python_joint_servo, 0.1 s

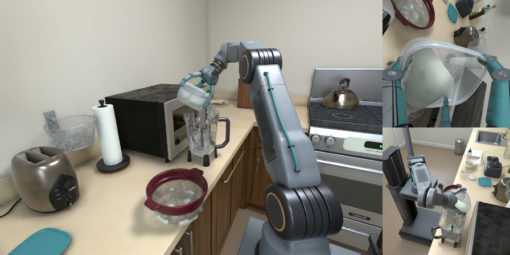R joints 56 37 52 -1 132 -102, 498 -328 343, 45 60 -66, 87 -11 49, 133, tips 0 -76 147, 64 37 146, -64 34 147. Torso joints 525. Camera 102 412 511, 45 -82 -35, -88 -47 -4
arm.servo_j([0.973, 0.647, 0.911, -0.026, 2.307, -1.772])
arm.gripper.move(0.133)
arm.move_thumb(0.000, -0.076, 0.147)
arm.move_index(0.064, 0.037, 0.146)
arm.move_middle(-0.064, 0.034, 0.147)
torso.move(0.525)

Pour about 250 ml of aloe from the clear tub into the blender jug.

arm.servo_j([0.979, 0.656, 0.903, -0.024, 2.329, -1.781])
arm.gripper.move(0.118)
arm.move_thumb(0.000, -0.057, 0.151)
arm.move_index(0.034, 0.020, 0.149)
arm.move_middle(-0.034, 0.019, 0.148)
